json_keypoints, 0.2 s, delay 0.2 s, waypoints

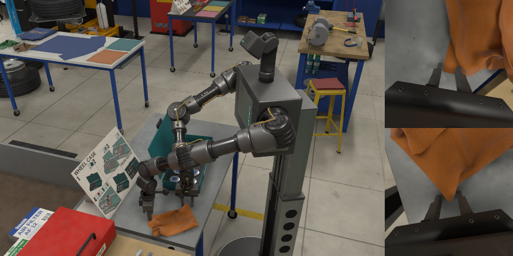R 398 14 852, 0 0 -100, 98 -19 0, 37. L 586 63 854, 0 0 -100, 11 99 0, 31. Base. Camera 530 1337 2168, -10 -83 -54, -99 13 -2
{"right": {"points": [398.0, 13.7, 972.0, 370.3, 19.4, 852.0, 426.1, 8.3, 852.1]}, "left": {"points": [586.1, 63.3, 973.5, 589.2, 88.4, 853.4, 583.5, 37.6, 853.6]}, "base": [0.0, 0.0, 0.000]}

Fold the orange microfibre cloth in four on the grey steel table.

{"right": {"points": [397.8, 13.8, 972.9, 370.4, 19.1, 852.8, 426.2, 8.6, 853.0]}, "left": {"points": [586.5, 62.5, 973.5, 589.5, 88.3, 853.6, 583.3, 37.5, 853.4]}}
